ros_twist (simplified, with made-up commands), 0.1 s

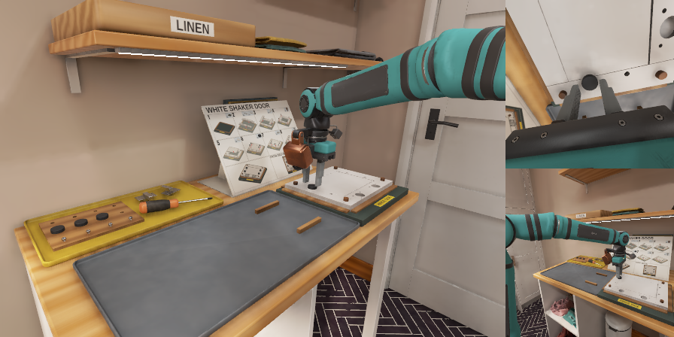R 673 100 64, 0 0 -100, -83 -55 0, 33. Base. Camera -92 430 352, 94 -18 -30, -19 -98 1

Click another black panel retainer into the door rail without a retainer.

twist: {linear: {x: -0.014, y: 0.220, z: 0.021}, angular: {x: 0.00, y: 0.00, z: 0.00}}
gripper: {position: 0.033}
cmd_vel: {linear: {x: 0.000, y: 0.000}, angular: {z: 0.00}}
